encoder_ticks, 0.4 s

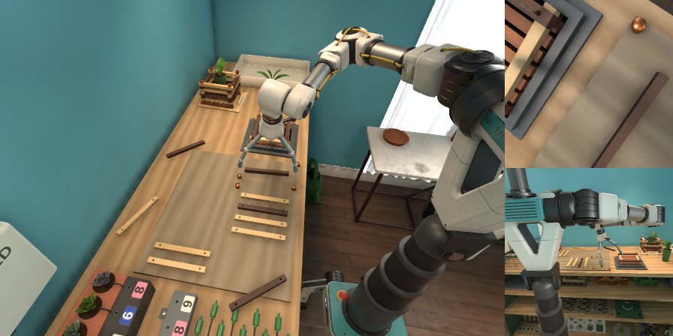R joints 74 63 -89 127 69 -95 -25, 457 -322 52, 0 -22 -97, -1 97 -22, 175, tips 0 -112 190, 97 56 190, -97 56 190. Torso joints 413. Base. Camera 461 407 721, 5 -70 -71, -99 -10 3
2886,2764,1030,3492,2837,966,1759,175,0,-112,190,97,56,190,-97,56,190,413,0,0,2048

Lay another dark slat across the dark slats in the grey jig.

2870,2759,1022,3483,2818,980,1760,175,0,-108,192,93,54,192,-94,54,192,413,0,0,2048
